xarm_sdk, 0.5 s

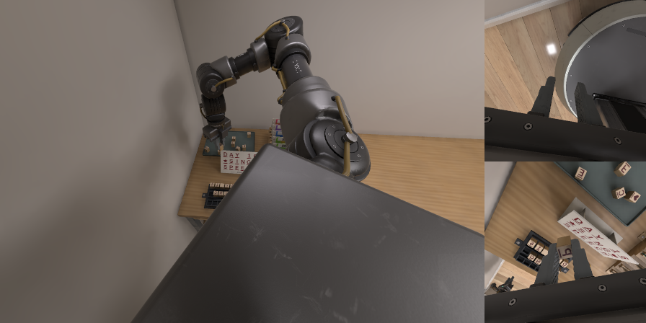R 437 -430 1044, 1 0 -100, -20 -98 0, 19. L 73 253 480, 0 0 -100, 0 -100 0, 30. Base. Head -58 53. Camera 89 -64 1572, 32 -51 -80, -85 -53 0
right.set_servo_cartesian([436.6, -429.9, 1044.3, -179.9, -0.4, -11.3])
right.set_gripper_position(145)
left.set_servo_cartesian([72.6, 253.4, 479.8, -179.8, 0.2, -0.1])
left.set_gripper_position(232)
base.move(0.0, 0.0, 0.0)
head.move(-57.9, 52.6)

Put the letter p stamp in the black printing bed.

right.set_servo_cartesian([347.1, -339.5, 1030.9, -179.7, 0.2, 8.6])
right.set_gripper_position(68)
left.set_servo_cartesian([72.9, 253.8, 479.7, -179.8, 0.2, -0.1])
